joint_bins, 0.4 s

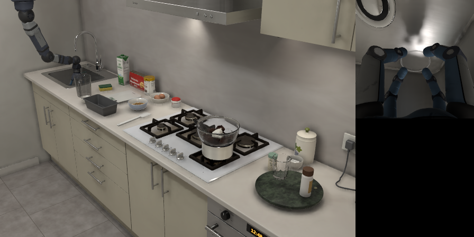R joints -25 15 65 2 -83 134, 325 149 810, -6 -3 -100, -35 -94 5, 49, tips 0 -30 146, 32 0 145, -1 35 146, -33 0 146. Torso joints 536. Base. Camera -335 -3001 1903, 41 82 -40, 89 -45 -1

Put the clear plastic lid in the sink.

127 152 49 127 175 129 58 128 128 128 128 128 128 128 128 128 128 128 128 128 128 128 128
